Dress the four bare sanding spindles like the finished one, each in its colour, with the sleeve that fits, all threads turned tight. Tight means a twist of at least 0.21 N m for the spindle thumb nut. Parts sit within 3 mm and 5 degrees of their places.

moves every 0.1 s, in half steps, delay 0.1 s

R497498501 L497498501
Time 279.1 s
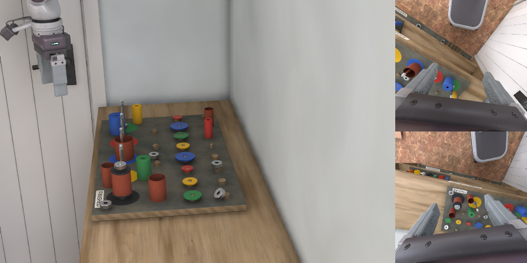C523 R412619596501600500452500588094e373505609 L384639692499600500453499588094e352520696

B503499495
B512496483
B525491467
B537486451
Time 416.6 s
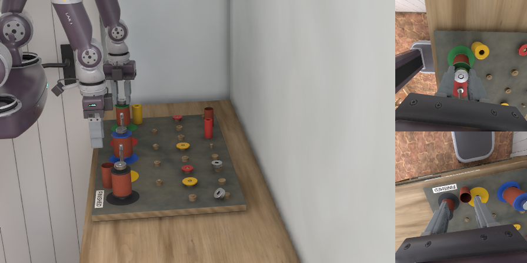C523 R431662615501600500490500600052e401542610 L434674716499600500598501482028e409551710

L499498497500622500500
L499498497500612500500
L499498497500574500500
hold
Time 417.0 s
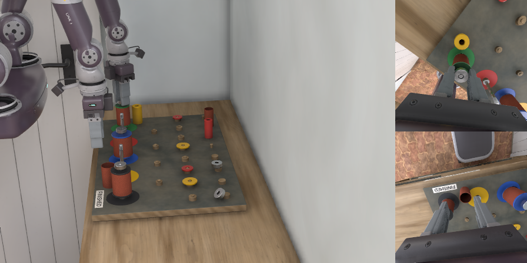C523 R431662615501600500490500600052e401542610 L434674716499600500554500416028e409551710

hold
hold
L499498497500454500511
L499498497500408500500
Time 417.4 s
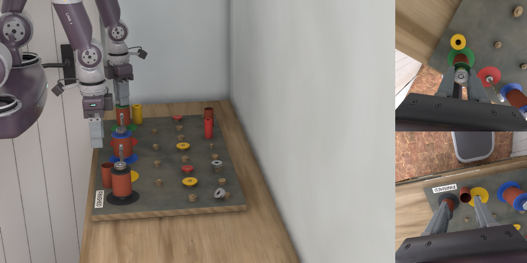C523 R431662615501600500490500600052e401542610 L434674716499600500549500413028e409551710

L498498499500386500500
L497498501500388500500
L497498501500388500500
L498500499500388500500
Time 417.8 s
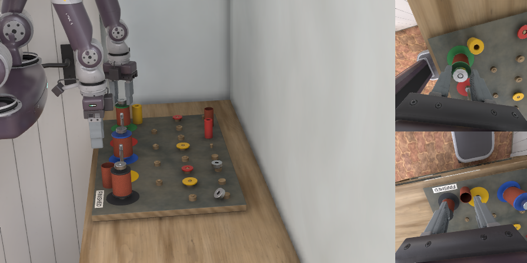C523 R431662615501600500490500600052e401542610 L434674715499600500595501467039e409551710

L498500499500386500500
L498498499500386500500
L498498499500386500500
L498498499498386499500
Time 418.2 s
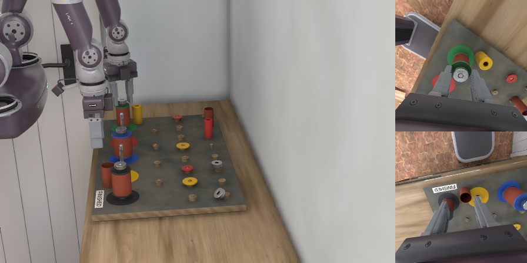C523 R431662615501600500490500600052e401542610 L434674715499600500584501555039e409551710

L497498501498386499500
L497498501500388500500
L498498499500388500500
L498498499500386500500
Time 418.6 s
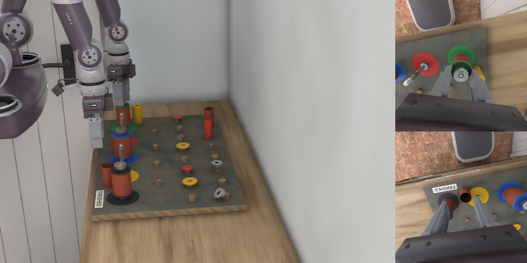C523 R431662615501600500490500600052e401542610 L434674716499600500517500599039e409551710

L498498499500386500500
L498500499500388500500
L498500499498386499500
L497498501499386497500
